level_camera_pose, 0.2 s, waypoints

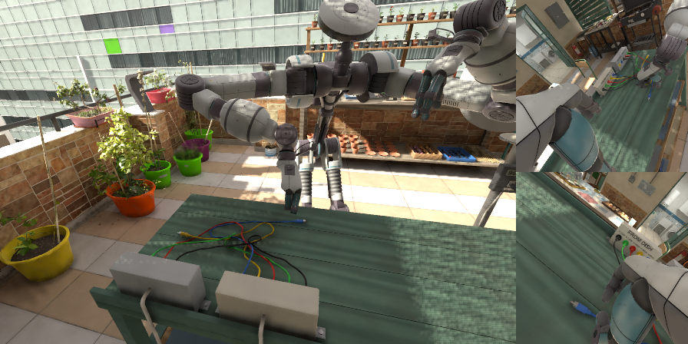R 100 509 677, 0 100 0, -9 0 -100, 9, tips 24 37 133, 26 80 135, 8 55 92. L 490 176 690, 1 100 1, 76 -1 64, 119, tips 22 14 152, 30 -130 154, 6 -130 154. Base. Camera 568, -2 47 88, 100 4 0
R525627419500600500491500400009t500500500i500500500m500500500 L622544422501600501576499564119t500500500i500500500m500500500 B500500500

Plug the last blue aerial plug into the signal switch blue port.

R526629419500600500491500400009t500499500
